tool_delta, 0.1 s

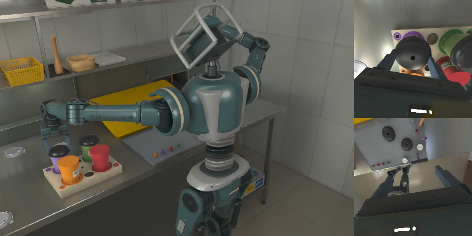R 151 467 1703, 0 100 0, 77 0 64, 110. L -565 750 1275, 0 100 1, 92 0 40, 79. Base. Camera 902, -1 43 90, 100 2 0

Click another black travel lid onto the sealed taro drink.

R502499501500500500500 L500500516500500500495 B500500500
